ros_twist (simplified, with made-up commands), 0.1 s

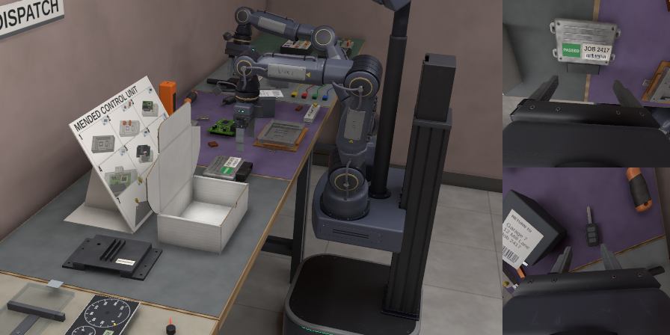R 568 -294 108, 6 20 -98, 95 -32 -1, 54. L 346 320 111, 0 0 -100, 1 -100 0, 106. Base. Camera -109 1890 788, 24 -87 -42, -96 -28 3

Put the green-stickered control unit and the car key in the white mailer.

right_twist: {linear: {x: 0.020, y: -0.001, z: -0.028}, angular: {x: 0.00, y: 0.00, z: 0.09}}
right_gripper: {position: 0.054}
left_twist: {linear: {x: 0.001, y: 0.007, z: -0.033}, angular: {x: 0.00, y: 0.00, z: 0.00}}
left_gripper: {position: 0.106}
cmd_vel: {linear: {x: 0.000, y: 0.000}, angular: {z: 0.00}}
